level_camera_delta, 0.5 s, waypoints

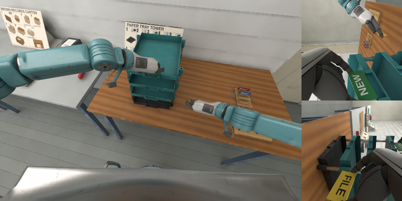R 226 514 325, 7 71 70, -98 -10 20, 44, tips 15 7 124, 15 88 125, 6 44 68. L 7 350 397, 21 70 68, -98 11 19, 45, tips 15 -6 124, 15 -87 125, 6 -44 69. Base. Camera 674, 0 83 56, 100 0 0

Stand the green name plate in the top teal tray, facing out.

R500500500500500500485t500505500i500496500m500500500 L492500505499500500485t500496500i500504500m500500500 B500500500
